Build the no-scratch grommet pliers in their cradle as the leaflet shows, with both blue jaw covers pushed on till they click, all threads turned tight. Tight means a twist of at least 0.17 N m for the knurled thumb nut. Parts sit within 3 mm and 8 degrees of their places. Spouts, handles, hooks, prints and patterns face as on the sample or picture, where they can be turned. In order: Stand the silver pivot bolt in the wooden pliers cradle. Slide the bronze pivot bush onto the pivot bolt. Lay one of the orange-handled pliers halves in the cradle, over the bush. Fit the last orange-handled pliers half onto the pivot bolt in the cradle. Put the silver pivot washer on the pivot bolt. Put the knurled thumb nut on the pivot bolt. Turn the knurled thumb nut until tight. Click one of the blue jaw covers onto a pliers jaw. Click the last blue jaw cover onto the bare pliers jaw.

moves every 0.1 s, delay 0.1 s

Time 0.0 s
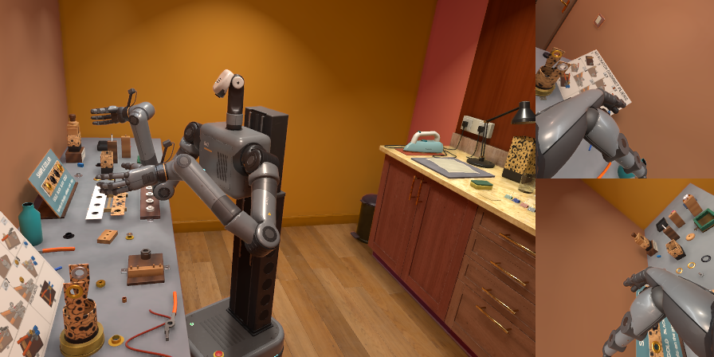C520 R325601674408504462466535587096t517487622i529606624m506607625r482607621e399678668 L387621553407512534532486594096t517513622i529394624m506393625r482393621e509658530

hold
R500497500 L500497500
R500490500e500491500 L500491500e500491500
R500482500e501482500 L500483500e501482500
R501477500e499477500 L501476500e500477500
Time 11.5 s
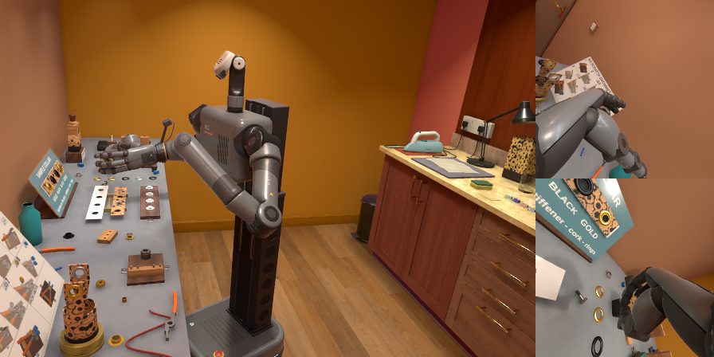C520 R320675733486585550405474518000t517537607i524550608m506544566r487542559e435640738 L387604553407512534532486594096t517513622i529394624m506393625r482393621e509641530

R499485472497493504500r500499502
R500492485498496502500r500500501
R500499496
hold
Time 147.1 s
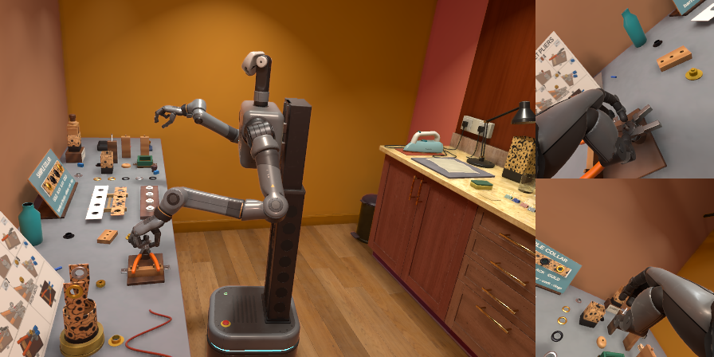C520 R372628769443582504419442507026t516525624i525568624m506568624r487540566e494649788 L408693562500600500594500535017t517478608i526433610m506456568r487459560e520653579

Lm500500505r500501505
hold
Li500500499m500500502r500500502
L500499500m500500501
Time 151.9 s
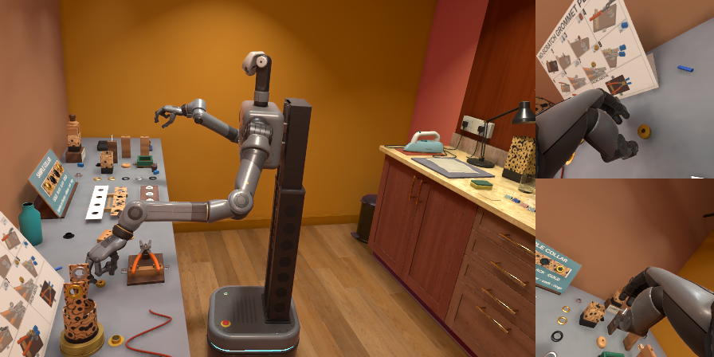C520 R372628769443582504419442507026t516525624i525568624m506568624r487540566e494649788 L386693519498600499571502571043t517483623i526424625m506424625r487460567e487649573

L492513509
L495514506
L498512502
L500512500
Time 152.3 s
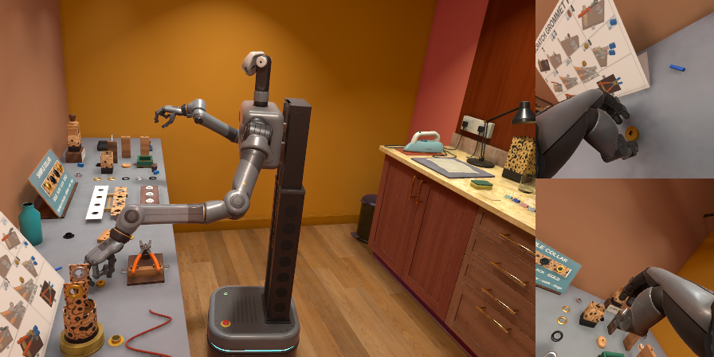C520 R372628769443582504419442507026t516525624i525568624m506568624r487540566e494649788 L384698521498600498571502571043t517483623i526424625m506424625r487460567e485650575

L501512500
L500507501
hold
hold
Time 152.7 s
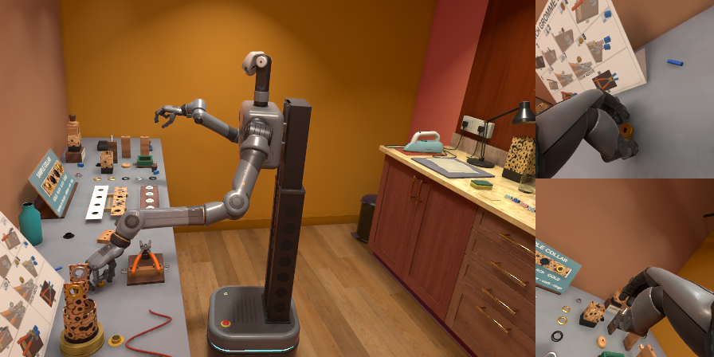C520 R372628769443582504419442507026t516525624i525568624m506568624r487540566e494649788 L384701521498600499571502571043t517483623i526424625m506424625r487460567e484651576

hold
Lt500495500i500505500m500505500
hold
Li500505500m500505500
Lt500497500i500505500m500505500
Lt500497500i500505500m500505500
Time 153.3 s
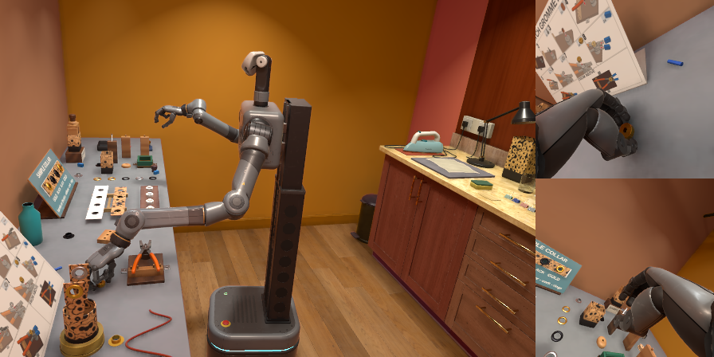C520 R372628769443582504419442507026t516525624i525568624m506568624r487540566e494649788 L384701521498600499571502571033t517478623i526429625m506429625r487460567e484651576

Lt500497500i500505500m500505500
Lt500497500i500505500m500505500
Lt500497500i500505500m500505500
Lt500496500i500505500m500505500
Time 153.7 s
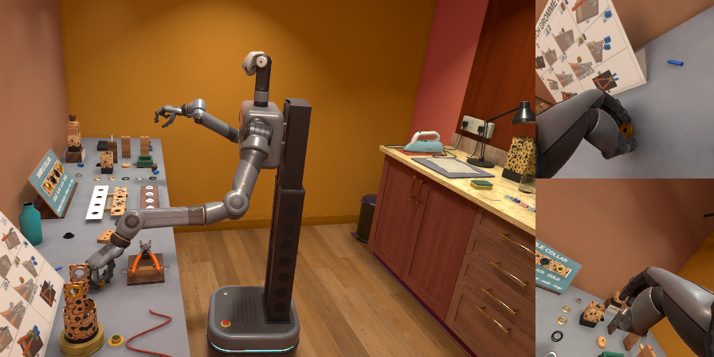C520 R372628769443582504419442507026t516525624i525568624m506568624r487540566e494649788 L384701521498600499571502571024t517475623i525435625m506435625r487460567e484651576

Lt500501500i499506500m500503500
Lt500496499i500502499m500502499
Lt500490498i500503498m500503498r500500497
Lt501487497i500503498m500503498
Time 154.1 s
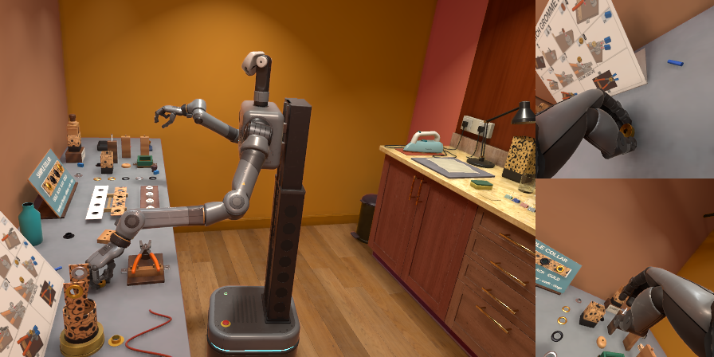C520 R372628769443582504419442507026t516525624i525568624m506568624r487540566e494649788 L384701521498600499571502571021t517476623i525438625m506438625r487460567e484651576

Lt501491498i500503499r500500497
Lt501491498i500505499m500505498r500500497
Lr500500497
Lr500500497
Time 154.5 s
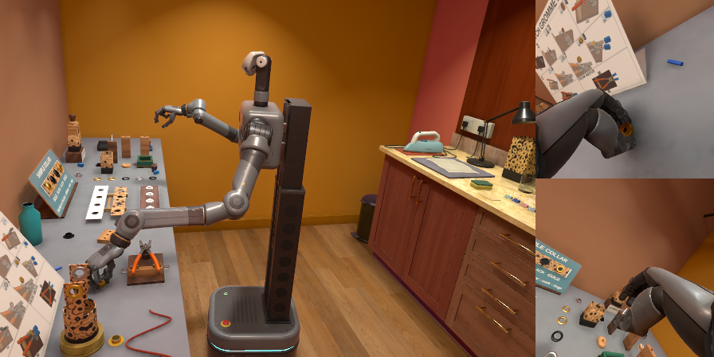C520 R372628769443582504419442507026t516525624i525568624m506568624r487540566e494649788 L384701521498600499571502571020t517473623i525437625m506437624r487460563e484651576

hold
Lr500500497
L500498500
L500494500
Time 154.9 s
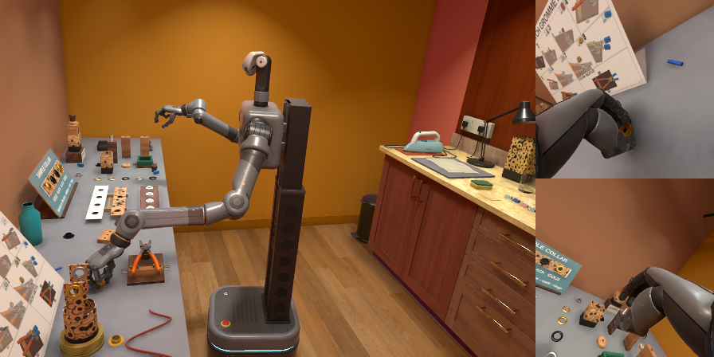C520 R372628769443582504419442507026t516525624i525568624m506568624r487540566e494649788 L384701521498600499571502571020t517474623i525438625m506437624r487460559e484651576

L500488499r500499498
L501484499
L500477502
L500469506500502500500t501490498r500498499
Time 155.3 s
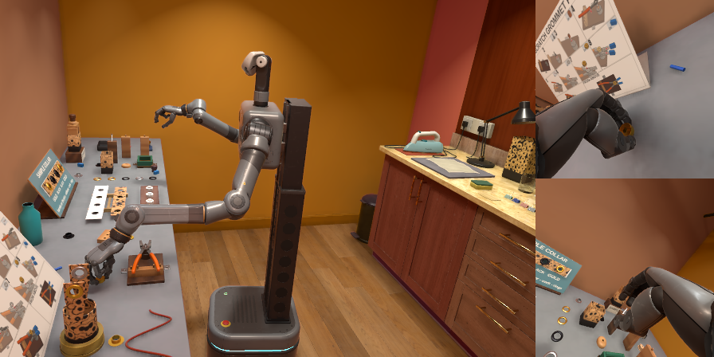C520 R372628769443582504419442507026t516525624i525568624m506568624r487540566e494649788 L384695521498600499571502571020t517474623i525438625m506437624r487459557e485650575

L499464515500506500500t501489497i500506498m500506498e507492491
L500466527500510500500t502487497m500507498
L500474539500513500500
L499482546500516500500
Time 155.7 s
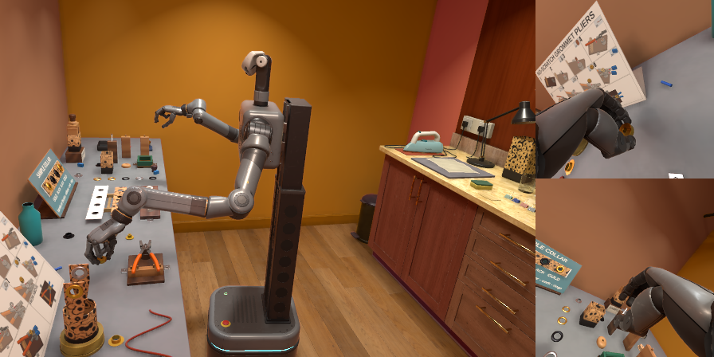C520 R372628769443582504419442507026t516525624i525568624m506568624r487540566e494649788 L383681532497600498580503560019t517473623i525438624m506438625r486457556e489648572

L499491549501517499500
L498497550501518499500
L499500550501518500500
L499499550500517500500
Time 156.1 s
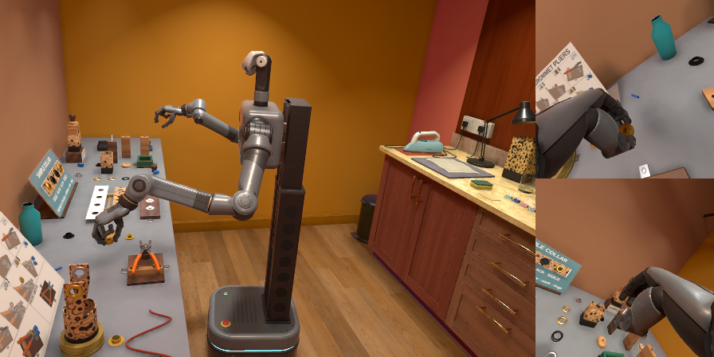C520 R372628769443582504418443507026t516525624i525568624m506568624r487540566e494649788 L382678554498600499593502537019t517473623i525438624m506438625r486457556e493650573

L499499543500515500500
L499500535501512500500
L500500523501508500500
L500500509
